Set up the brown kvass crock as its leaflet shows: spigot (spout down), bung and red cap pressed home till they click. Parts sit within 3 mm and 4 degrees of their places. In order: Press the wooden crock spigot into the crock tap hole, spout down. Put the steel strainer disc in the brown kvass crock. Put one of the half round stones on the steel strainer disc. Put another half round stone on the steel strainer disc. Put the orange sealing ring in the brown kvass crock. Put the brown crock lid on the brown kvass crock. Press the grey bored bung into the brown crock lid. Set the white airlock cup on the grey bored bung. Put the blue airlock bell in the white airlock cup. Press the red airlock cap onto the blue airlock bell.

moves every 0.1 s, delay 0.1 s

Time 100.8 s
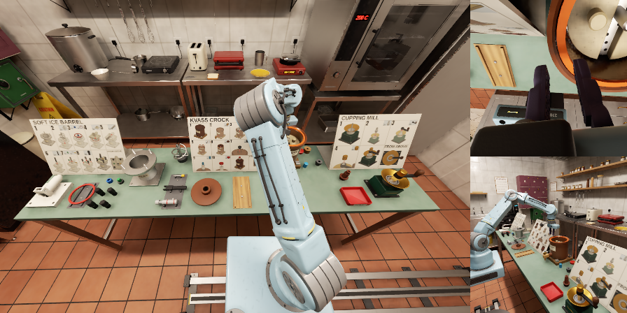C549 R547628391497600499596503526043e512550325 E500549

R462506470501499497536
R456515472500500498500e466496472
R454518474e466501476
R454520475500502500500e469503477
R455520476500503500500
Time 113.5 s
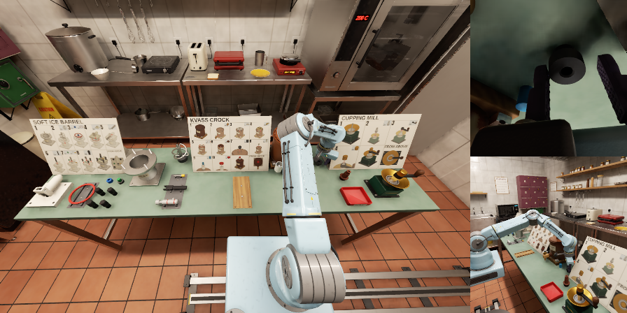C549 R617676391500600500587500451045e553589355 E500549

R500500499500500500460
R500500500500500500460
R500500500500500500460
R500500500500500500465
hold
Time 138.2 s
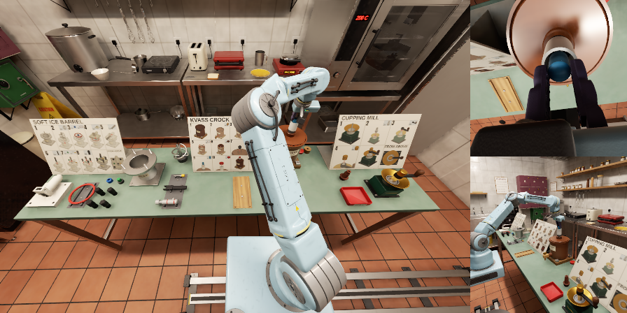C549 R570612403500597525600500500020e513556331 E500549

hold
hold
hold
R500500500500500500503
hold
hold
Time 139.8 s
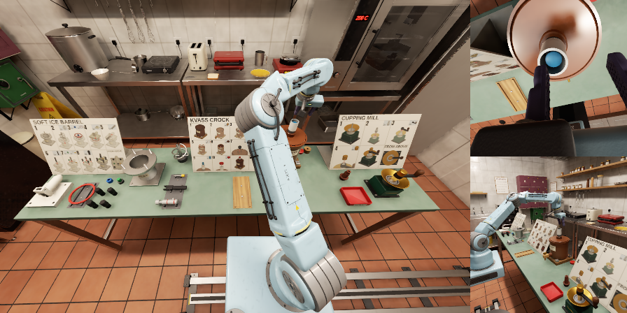C549 R575605406503598521598501481069e518559336 E500549

R521501511496517501500
R520500511496517501500
R519500511496517502500
R520500511496517502500e527518517
R520500511496517502500
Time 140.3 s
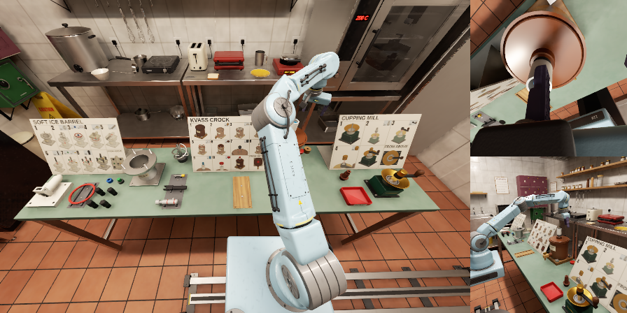C549 R586605412506599511587501450069e531568345 E500549

R520501512497518502500
R520500511497518503500
R518501510497517503500
R518503510497517503500
R515507508498517504500
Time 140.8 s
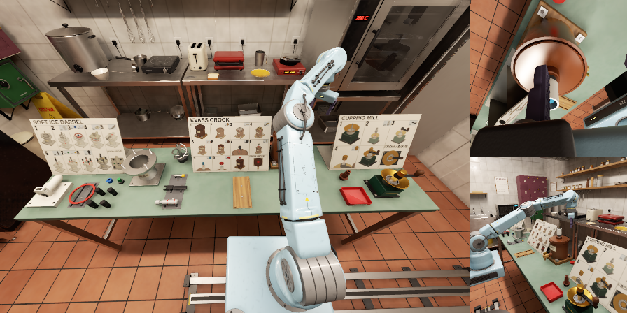C549 R596606418504600504568500426069e552576351 E500549

R512511506498517504500
R507515505498517504500
R505519503499517504500
R504521502499517505500
R503522501499517505500
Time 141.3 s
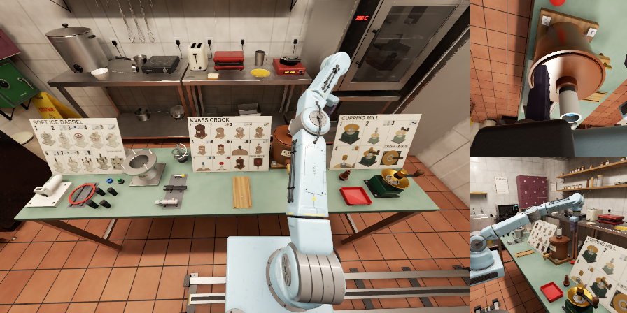C549 R601613420497600500540501409069e562583352 E500549

R504522501499517505500
R501522502499517504500e499515505
R502522502499517504500e499516504
R502524502499517504500e499516505
R503524501499518505500
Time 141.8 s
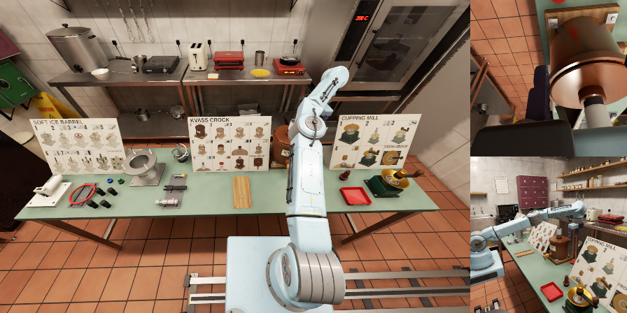C549 R602626421489599501509502400069e562591355 E500549

R504527502499517505500
R506536502499513503500
R506546503500509502500
R504553503
R503552503e497532505
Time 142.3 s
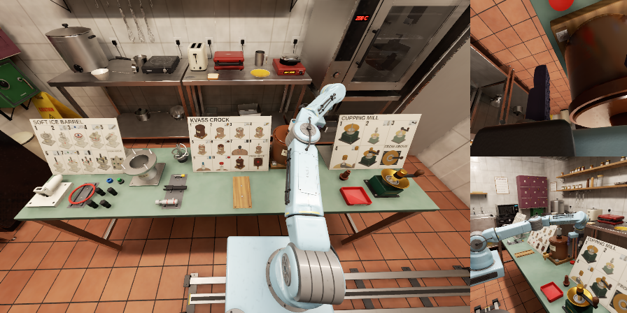C549 R605646422483598503484500401069e562603358 E500549

R500549502500500500500e498532505
R497544502e495527503
R496532501
R497522500
R498511500
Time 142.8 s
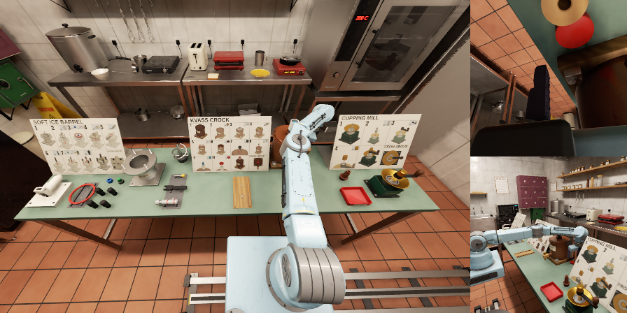C549 R604669423483598503483500401069e560616359 E500549

hold
hold
hold
R501506498500500500487
R501514495
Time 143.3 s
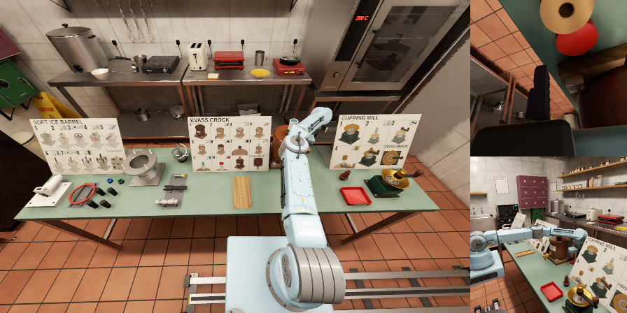C549 R604670423483598503484500401069e559617359 E500549

R500518495
R498518496
R497517498
R497514500
R498508500
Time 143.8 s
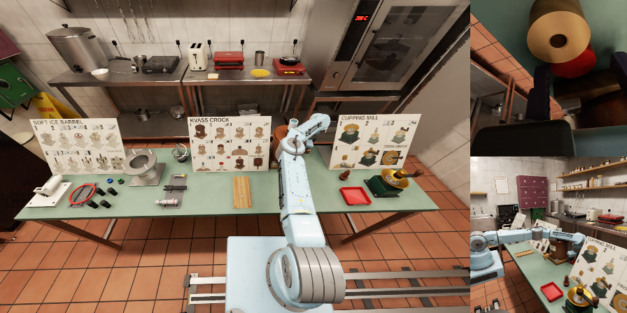C549 R603679421483598503483501401056e557620360 E500549

R497508499
hold
R497508499498500500460
R497507499498500500460
R496508499499500501460
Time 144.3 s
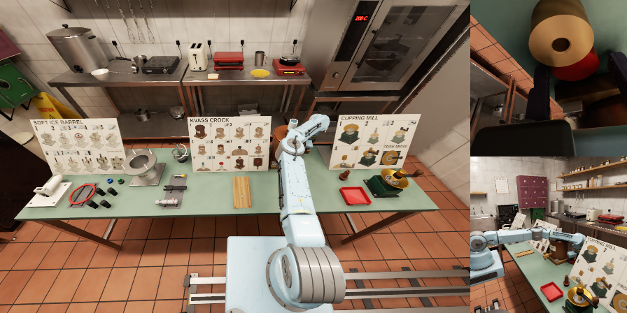C549 R604679421484599504483501401044e557621360 E500549

R496508499499500501460
R496508500499500501490
R497509501500500501490
R497510502501499500490
R497510502501499500490
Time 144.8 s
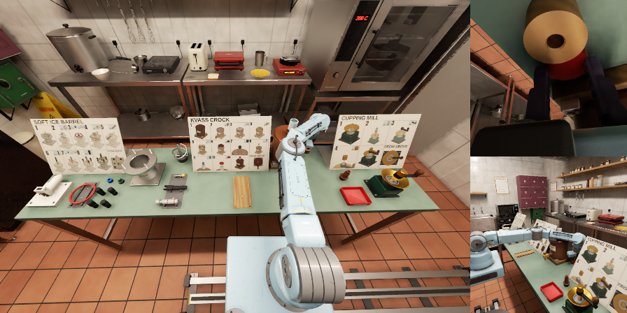C549 R603678421483599502483499401024e557620360 E500549

R498510502501500500490
R498510502501500501490
R498510502501500501490
R498510502501500500492
R498510502501500500494
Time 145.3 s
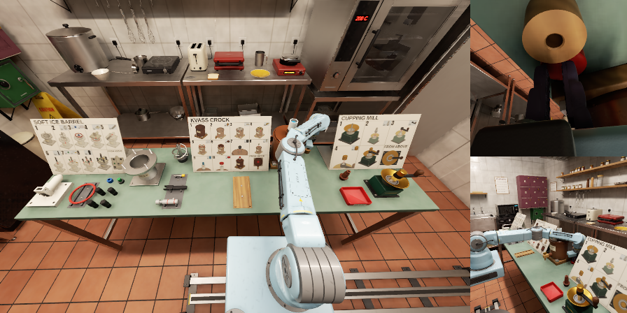C549 R603678421483599503483500401008e557620360 E500549

hold
hold
hold
hold
hold
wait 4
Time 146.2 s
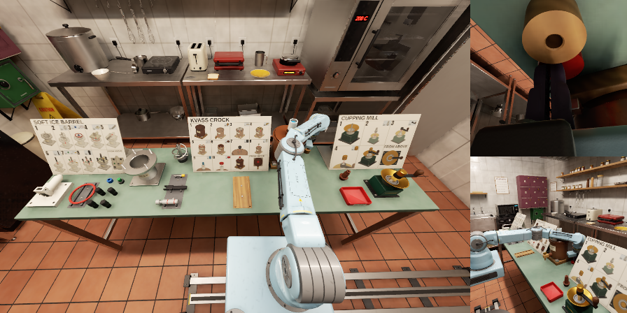C549 R603678421483599503483500402002e556620360 E500549

hold
hold
hold
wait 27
R498510502500499501540
R498510502500499501540
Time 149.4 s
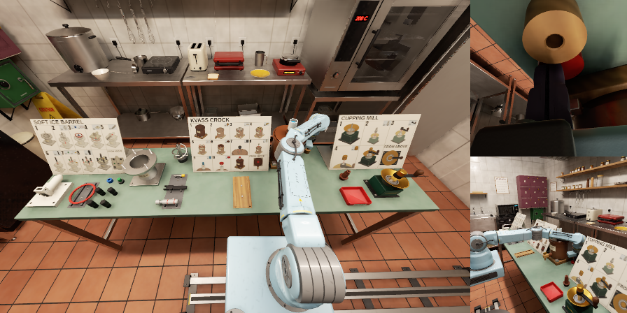C549 R603678421483599503483501401004e557620360 E500549

R498510502500500501540
R499510500499500500540
R499510499499500500533
R499510499e497509500
hold
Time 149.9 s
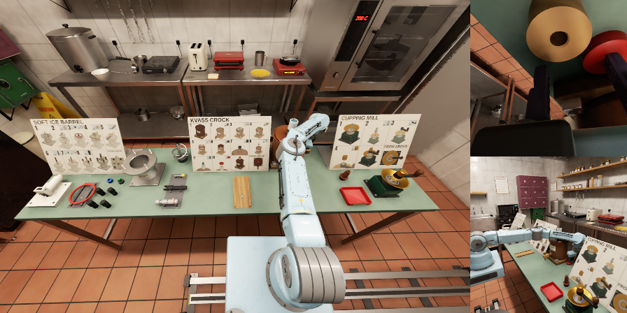C549 R603678421483599502483499401054e558621360 E500549

hold
R499507500
R500502500
R501494501500499500514
R501484504
R500479505501500500500
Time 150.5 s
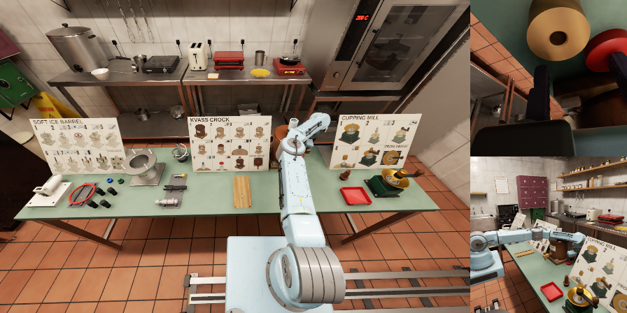C549 R603673422483599502484500401068e558619359 E500549

R500482504
R501491503
R501496502
hold
hold
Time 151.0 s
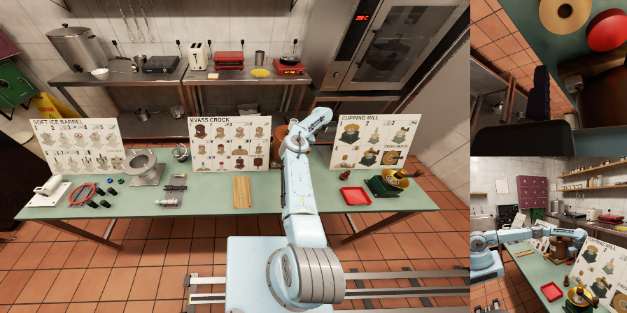C549 R604670423483598503483500401069e560616359 E500549

hold
hold
R499501500
R499501501
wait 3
R500500498500502500500
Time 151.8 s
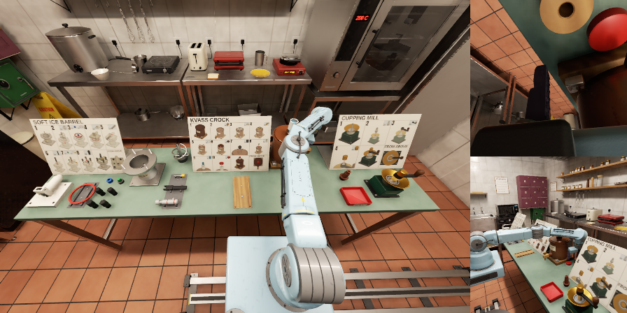C549 R604670423483598503483500401069e560616359 E500549

R500500496500505500500
R500500493500509500500
R500500490500512500500
R500500489500513500500e483503502
R500501488500513500500
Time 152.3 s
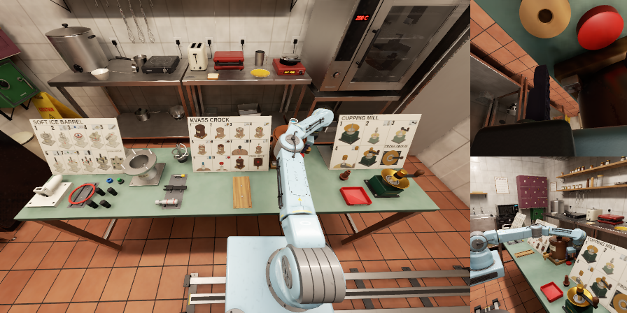C549 R604670418484598506464500407069e553616360 E500549

R501501487500509500500
R501500486500504500500
R501500491
hold
hold
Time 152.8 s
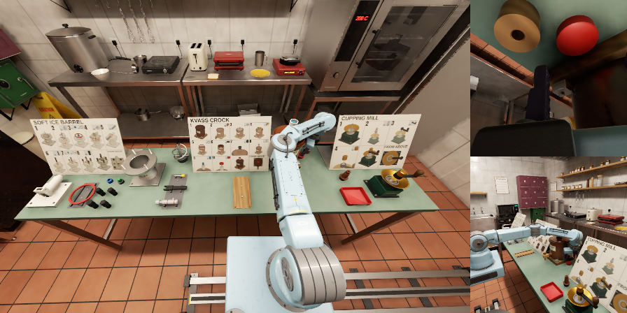C549 R604670414484598508459500409069e547616360 E500549

hold
R499507497500501500487
R499514495
R498518495
R498519496
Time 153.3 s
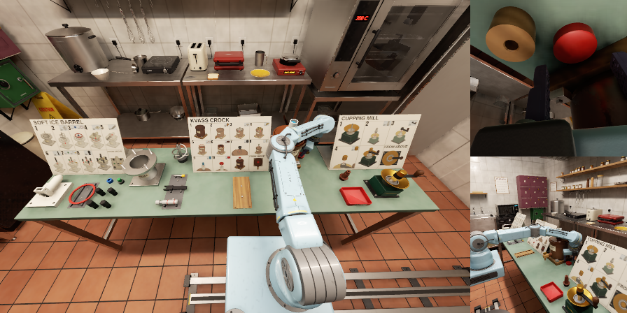C549 R603675412484598508458500409056e546618360 E500549

R497517498
R498513499
R498511499
hold
hold
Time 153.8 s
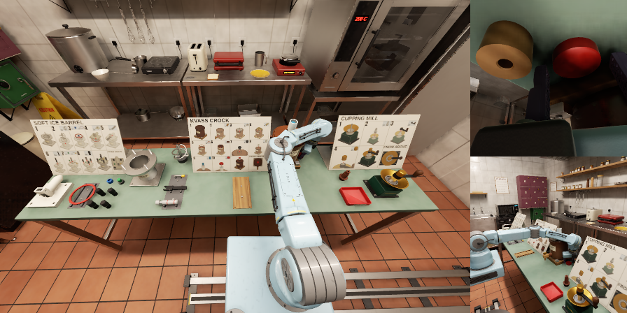C549 R603679413485598509458502409056e545621360 E500549

R497510497498500501460
R497511497498500501460
R497511497498500501460
R497511497498499501460
R498511498499500501490
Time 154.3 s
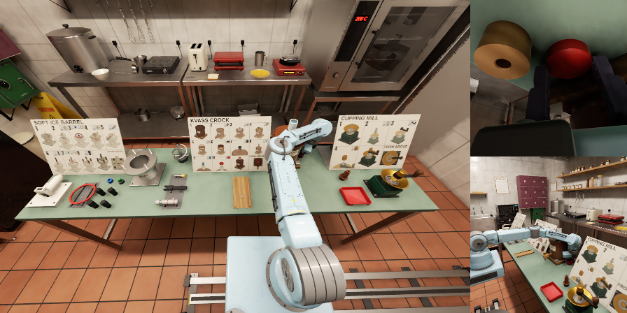C549 R603678412485599508459501409036e545620361 E500549

R498511500499500500490e497510499
R499511502500500500490
R498512501500500501473
R498512500499500501500
hold
